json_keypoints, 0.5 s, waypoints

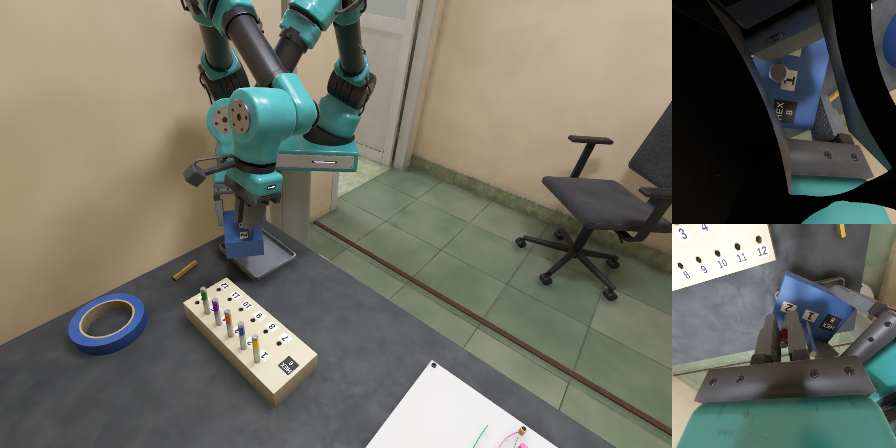R 725 -54 152, 7 -15 -99, -75 -65 4, 12. L 663 -78 108, 50 9 -86, 17 -98 0, 70. Camera 1277 34 542, -80 11 -59, 8 99 7
{"right": {"points": [716.6, -36.4, 270.3, 737.4, -43.7, 151.2, 713.1, -64.8, 152.6]}, "left": {"points": [603.1, -88.3, 211.0, 670.9, -122.3, 107.7, 655.3, -33.8, 107.4]}}

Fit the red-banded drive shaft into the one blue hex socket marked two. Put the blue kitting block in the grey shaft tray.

{"right": {"points": [716.5, -36.7, 278.8, 737.8, -43.5, 159.7, 712.7, -65.3, 161.1]}, "left": {"points": [602.1, -88.6, 212.1, 669.6, -117.4, 109.1, 655.8, -38.7, 109.0]}}
